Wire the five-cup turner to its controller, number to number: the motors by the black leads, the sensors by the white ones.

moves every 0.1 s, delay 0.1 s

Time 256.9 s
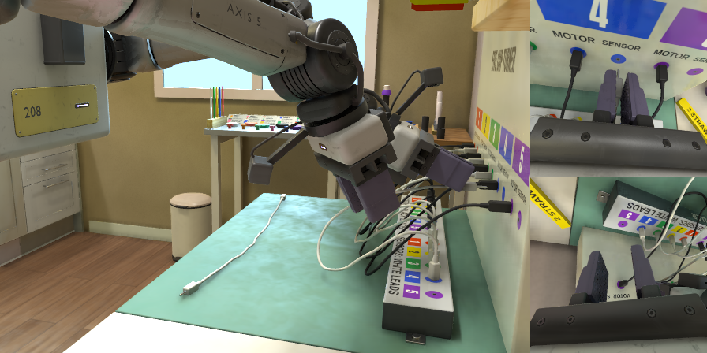C513 R533539389543589513471500596030e450477334 L569536414587542473470500405010e511483498

hold
hold
hold
L505500499500500502500
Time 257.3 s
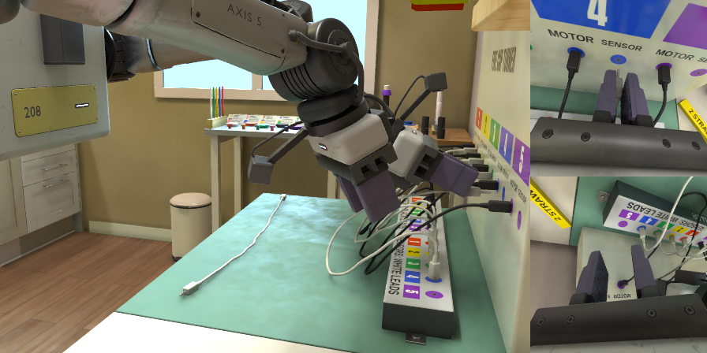C513 R533539389543589513471500596030e450477334 L570537414587542473470500405010e511484498

L510500498500500503500
L510500498
L507500498
L506500498
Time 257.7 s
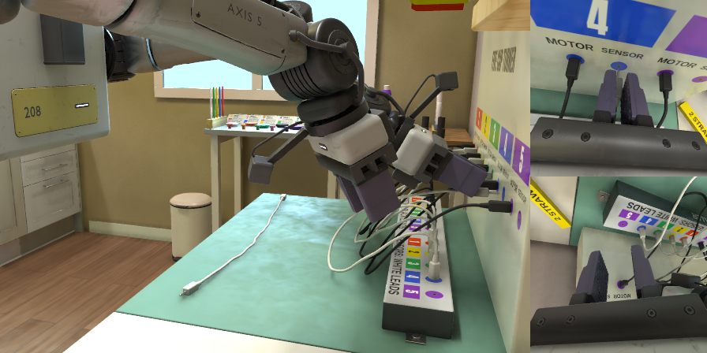C513 R533539388543589513471500596030e450477334 L573537413586544473470500405010e511484497

L506499498
L510498498500500499500
L514497497500500498500
L516495497499500497500e498500493
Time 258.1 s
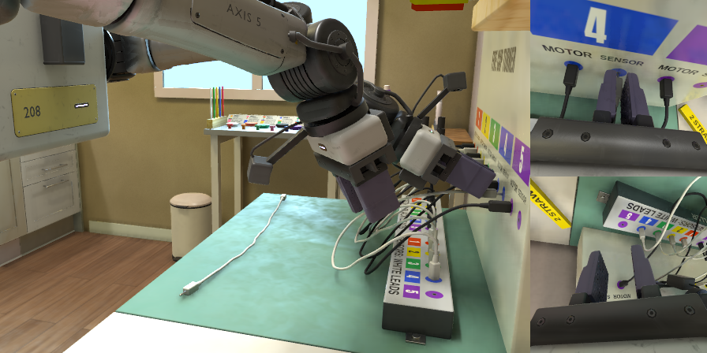C513 R532539389543589513471500596030e450477334 L576537412585544473470500405010e511485495

L513495498e499500494
L507496499499499498500
L502498500500499499500
L501499500
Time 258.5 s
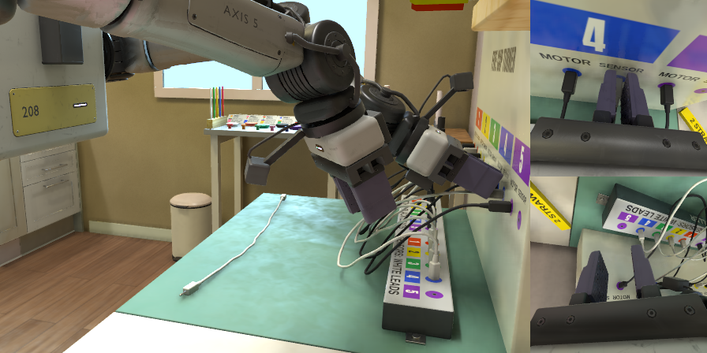C513 R532539389543589513471500596030e450477334 L577537412585545473470500405010e511485495

hold
hold
L501499500500500500500
L501499500500500500510
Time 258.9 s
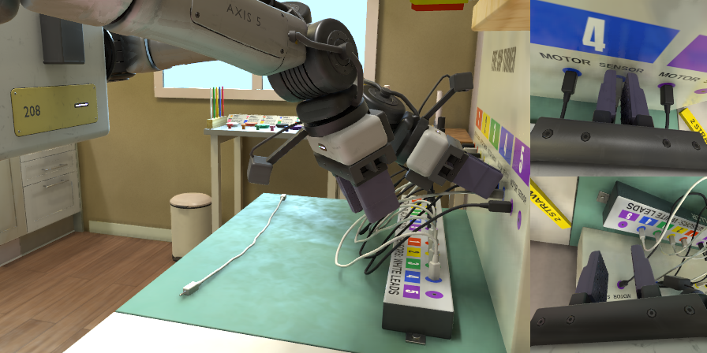C513 R533539389543589513471500596030e450477334 L577537412586544473470500405010e511485495

hold
hold
hold
hold
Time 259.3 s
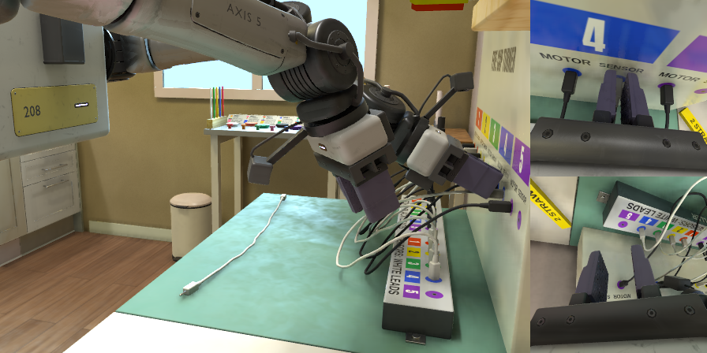C513 R533539389543589513471500596030e450477334 L577537412586544473470500405017e511485495

hold
R499501500499499501500 L499500500
R492503502497498503500 L495496501
R484505504495497507500 L490490503
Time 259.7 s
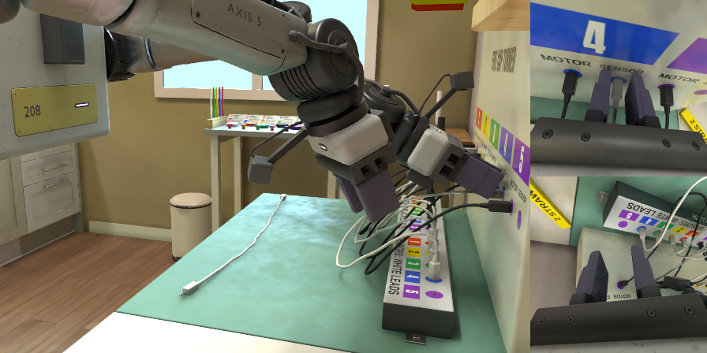C513 R533539389543589513470500596030e450477334 L577537412586544473470500405020e511485495

R472507510492495510500e503488506 L482481508500499500500
R464508515490494513500 L475474515500497500510
R460507518489494514500 L472475528500493500500
R461506517489494514500 L474482541500488500500
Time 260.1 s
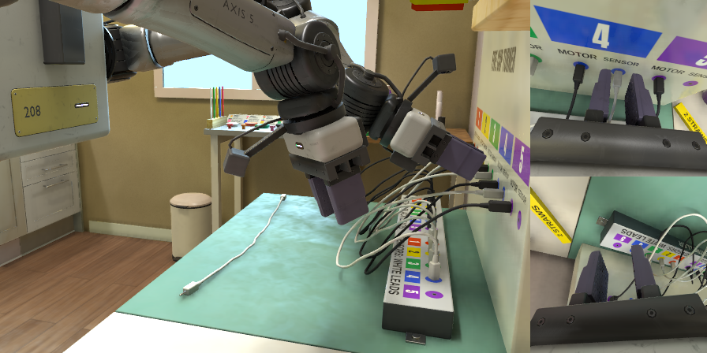C513 R522541392530595505464506593030e451473336 L570530415586544475472500404020e511478500

R462503516489493513500 L478491551500484501500e499481529
R464502515490494513500 L481497555500483501500
R465501514490494512500e510489515 L481500556500483500500
R465500514490494512500e510488516 L480501556500483500500
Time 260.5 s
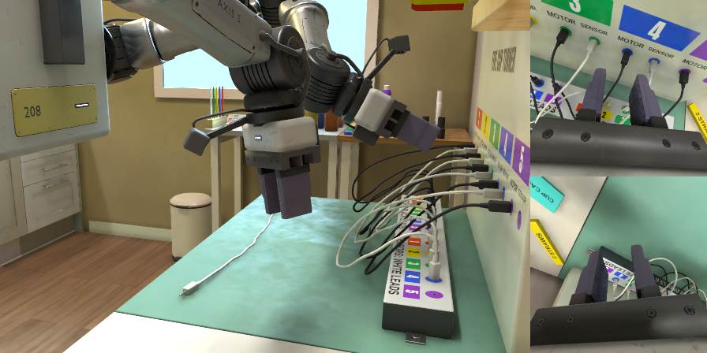C513 R504543399510599491453513587030e455468342 L559525437589544494494499400030e510469515

R465498513490494513500e510488517 L479501556500482500500
R466497513490495513500e511490518 L478501556501482501500
R467496513491495512500e511491519 L477501554501483501500
R468496512491494512500e511491519 L475501554500483500500
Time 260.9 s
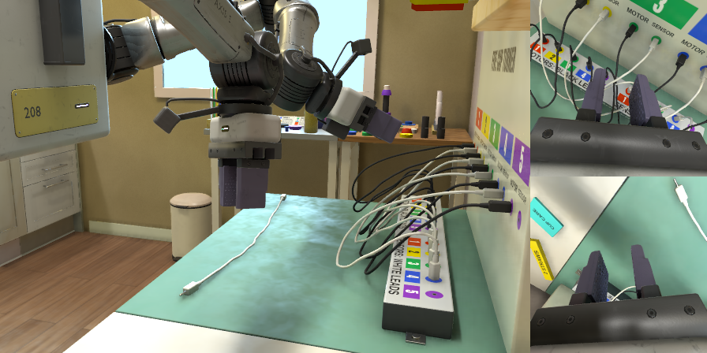C513 R492542404496598478444516581030e458465348 L551525457589544514515499401030e510468524

R471500511491494512500 L474502554500483500500
R474505510490494512500 L472501553500483501500
R480511509490495512500 L471501552500483501500
R486515508490495512500 L471501552501483500500
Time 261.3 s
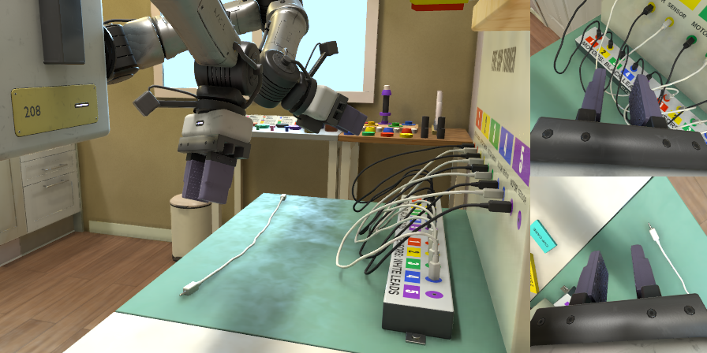C513 R478543409481591462434516573030e466463359 L539525482582545536540499409030e507468540

R491518507490494513500 L473504553501482500500e492503528
R494519506490494513500 L476508553500481500500e491496524
R496518506489493514500 L481517551500480501500e493502521
R497517507489493514500 L486526549500480501500e495510519
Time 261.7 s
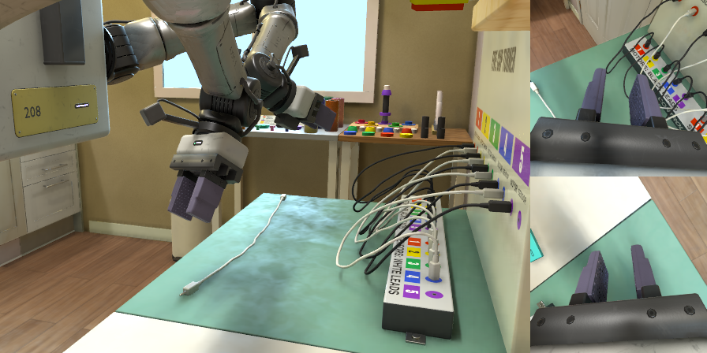C513 R474550412469579448425513565030e474471371 L528527503570545555562499422030e504468551

R498516507489493514500 L487534547500480501500e497515517
R499515508489493514500 L486535545500480500500e497516515
R501514508488493514500 L486535542500480500500e497519516
R502513508489494513500 L485535541500480500500e496522518
